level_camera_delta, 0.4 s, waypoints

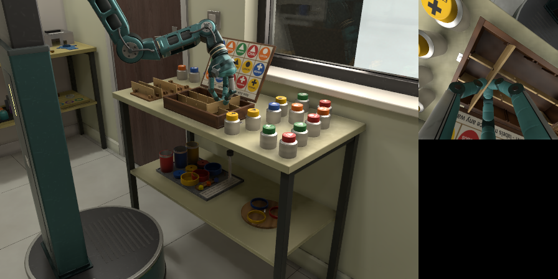R 43 443 1292, 2 100 -2, -68 3 73, 0, tips 0 -11 152, 6 3 151, -5 3 151. Base. Camera 498, -1 42 91, 100 1 0

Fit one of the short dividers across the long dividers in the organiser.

R499524500500500500523t500525485i475486479m527485477 B500500500
